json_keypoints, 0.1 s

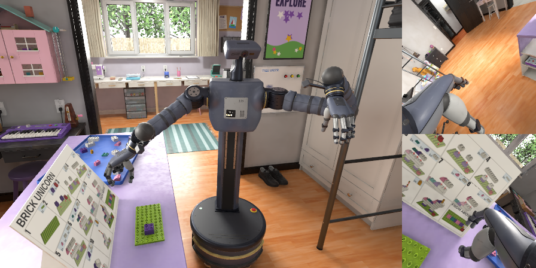R 568 -477 102, 0 0 -100, 27 -96 0, 51, tips 15 14 124, 24 80 125, 6 80 125, -10 40 66, -21 39 59. L 526 308 303, 0 0 -100, -100 0 0, 96, tips 15 12 123, 21 -106 124, 4 -106 125, -13 -107 122, -28 -104 102. Base. Camera 1350 -124 614, -93 -5 -36, -5 100 0
{"right": {"points": [567.4, -476.9, 221.7, 558.1, -443.3, 101.6, 577.4, -511.3, 101.8], "thumb": [15.1, 13.9, 124.3], "index": [23.8, 79.6, 125.3], "middle": [6.0, 79.7, 125.4], "ring": [-9.7, 40.2, 65.9], "little": [-21.5, 38.5, 59.3]}, "left": {"points": [526.2, 308.2, 422.5, 468.1, 308.1, 302.6, 584.1, 308.1, 302.5], "thumb": [15.1, 12.0, 123.1], "index": [21.1, -105.7, 124.2], "middle": [4.0, -106.2, 125.3], "ring": [-12.5, -106.9, 121.5], "little": [-28.1, -104.4, 102.2]}, "base": [0.0, 0.0, 0.000]}

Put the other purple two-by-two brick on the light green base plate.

{"right": {"points": [528.9, -513.2, 226.5, 519.1, -479.6, 106.5, 537.9, -547.5, 106.6], "thumb": [15.2, 14.0, 124.3], "index": [23.8, 79.0, 125.3], "ring": [-9.7, 40.2, 66.0], "little": [-21.3, 38.5, 59.4]}, "left": {"points": [526.2, 308.4, 422.5, 468.2, 308.4, 302.5, 584.2, 308.3, 302.5]}}
